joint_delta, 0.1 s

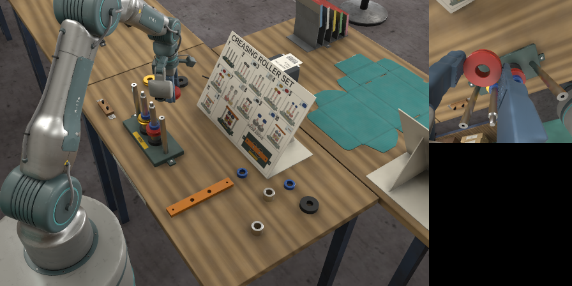R joints -23 38 95 0 48 -106, 567 229 163, 0 0 -100, -78 -63 1, 54. Torso joints 254. Base. Camera -122 -680 1111, 49 50 -71, 72 -70 0

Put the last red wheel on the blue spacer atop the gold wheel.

R479453511507538687490 B500500500
